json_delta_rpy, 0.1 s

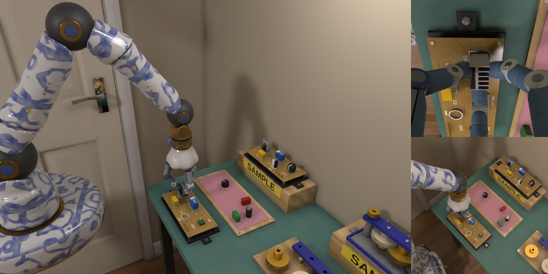R 465 84 54, -1 2 -100, 98 -20 -2, 18, tips 0 -18 146, 15 9 146, -15 8 145. Base. Camera 412 -693 658, 14 86 -49, 99 -17 -2

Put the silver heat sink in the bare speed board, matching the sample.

{"arm": {"position": {"x": 0.2, "y": -0.1, "z": -2.4}, "grip": 0.02, "thumb": {"thumb_x": 0.0, "thumb_y": 6.4, "thumb_z": -3.9}, "index": {"index_x": -7.0, "index_y": -5.1, "index_z": -6.1}, "middle": {"middle_x": 7.0, "middle_y": -4.9, "middle_z": -6.0}}}
